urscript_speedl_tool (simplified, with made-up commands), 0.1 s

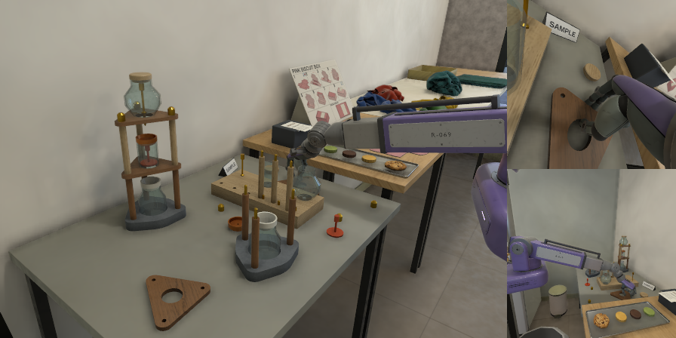R 155 572 1244, -1 100 2, -42 -2 91, 27, tips 15 24 122, 24 66 123, 7 66 123, -8 28 67, -17 30 59. Base. Camera 587, 1 40 92, 100 -2 0

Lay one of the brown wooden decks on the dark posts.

speedl(in_tool([-0.001, -0.015, -0.123, 0.01, 0.00, -0.24]), a=5)
rq_move(221)
set_thumb([0.000, 0.000, 0.000])
set_index([0.000, 0.000, 0.000])
set_middle([0.000, 0.000, 0.000])
set_ring([0.000, 0.000, 0.000])
set_little([0.000, 0.000, 0.000])
set_base([0.000, 0.000, 0.00])
